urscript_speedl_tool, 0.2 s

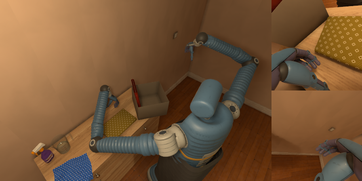R 458 790 1220, 0 100 -1, -12 0 99, 116, tips 15 -27 139, 23 111 142, 6 111 142, -11 112 137. L -270 1236 1012, -32 94 -13, -88 -34 -34, 76, tips 15 4 142, 23 -87 142, 6 -87 142, -11 -87 138. Camera 1335, -1 71 71, 100 2 0

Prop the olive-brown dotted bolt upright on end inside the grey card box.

speedl(in_tool([0.000, 0.000, 0.000, 0.00, 0.00, 0.00]), a=5) # right
rq_move(0) # right
set_thumb([0.000, 0.000, 0.000]) # right
set_index([0.000, 0.000, 0.000]) # right
set_middle([0.000, 0.000, 0.000]) # right
set_ring([0.000, 0.000, 0.000]) # right
speedl(in_tool([-0.027, -0.068, 0.039, 0.04, -0.04, 0.06]), a=5) # left
rq_move(88) # left
set_thumb([0.000, 0.000, 0.000]) # left
set_index([0.000, 0.000, 0.000]) # left
set_middle([0.000, 0.000, 0.000]) # left
set_ring([0.000, 0.000, 0.000]) # left
